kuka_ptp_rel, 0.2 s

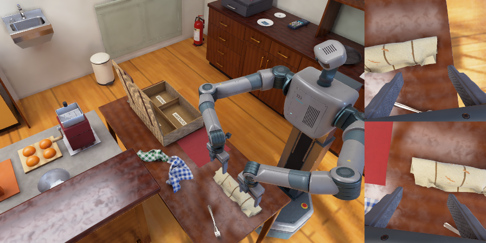R joints 83 27 -85 92 91 -95 65, 609 -120 172, -14 0 -99, 0 100 0, 90. L joints 102 24 -114 92 -72 75 -119, 610 116 173, -14 1 -99, 1 100 1, 90. Torso joints 793. Base. Camera 1257 481 1403, -39 -58 -71, -82 58 -1

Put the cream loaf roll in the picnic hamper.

R: PTP_REL {A1 0.08, A2 -0.48, A3 -0.16, A4 0.73, A5 -0.47, A6 -0.04, A7 -1.78}
L: PTP_REL {A1 0.50, A2 0.99, A3 -0.15, A4 1.01, A5 -0.26, A6 -0.32, A7 1.50}
L: GRIP(87.2)
